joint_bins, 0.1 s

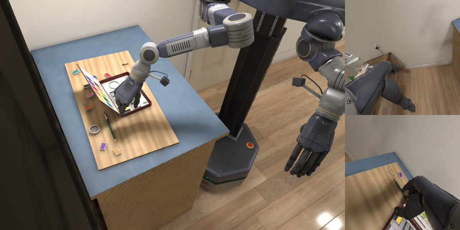R joints -35 105 108 91 -79 -46 -57, 572 -286 99, -6 -8 -100, 98 -18 -5, 29, tips 15 16 124, 15 77 126, 6 44 74, -10 40 66, -22 39 59. L joints 51 80 -50 95 60 -98 28, 537 282 247, 0 0 -100, -100 0 0, 96, tips 15 12 123, 21 -106 124, 4 -106 125, -13 -107 122, -28 -104 102. Torso joints 524. Base. Camera 1093 145 877, -58 -28 -76, -51 86 8

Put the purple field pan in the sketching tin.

134 125 129 114 128 127 121 78 128 128 128 128 128 128 128 128 128 128 128 128 128 128 128 128 128 128 128 128 128 128 255 128 128 128 128 128 128 128 128 128 128 128 128 128 128 128 128 128 128 128
